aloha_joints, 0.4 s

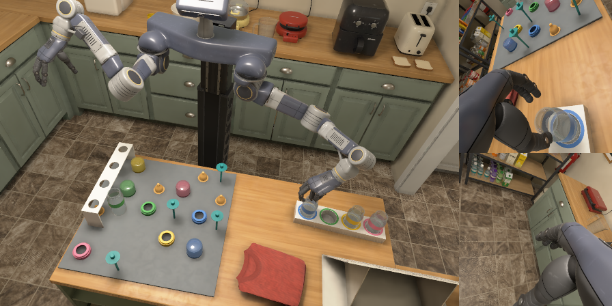R joints -8 107 46 96 -77 -115 -57, 400 -412 405, 0 0 -100, 91 -42 0, 96, tips 15 -12 123, 21 106 124, 4 106 125, -13 107 122, -28 104 102. L joints 89 76 -62 55 101 -105 -91, 354 570 141, 3 -1 -100, -51 86 -2, 55, tips 15 -11 124, 24 -82 125, 6 -82 125, -10 -41 62, -22 -39 57. Torso joints 614. Base. Camera 1143 461 1113, -66 -19 -73, -34 94 7
[1.547, 1.321, -1.089, 0.955, 1.765, -1.839, -1.580, 0.58, 0.015, -0.011, 0.124, 0.024, -0.082, 0.125, 0.006, -0.082, 0.125, -0.010, -0.041, 0.062, -0.022, -0.039, 0.057, -0.143, 1.874, 0.800, 1.673, -1.344, -2.008, -0.995, 1.00, 0.015, -0.012, 0.123, 0.021, 0.106, 0.124, 0.004, 0.106, 0.125, -0.013, 0.107, 0.122, -0.028, 0.104, 0.102, 0.614, 0.000, 0.000, 0.000]

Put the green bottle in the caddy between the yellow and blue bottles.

[1.580, 1.267, -1.088, 1.363, 1.757, -1.647, -1.019, 0.58, 0.015, -0.011, 0.124, 0.024, -0.082, 0.125, 0.006, -0.081, 0.125, -0.010, -0.041, 0.065, -0.021, -0.039, 0.059, -0.143, 1.876, 0.798, 1.670, -1.345, -2.009, -0.993, 1.00, 0.015, -0.012, 0.123, 0.021, 0.106, 0.124, 0.004, 0.106, 0.125, -0.013, 0.107, 0.122, -0.028, 0.104, 0.102, 0.613, 0.000, 0.000, 0.000]
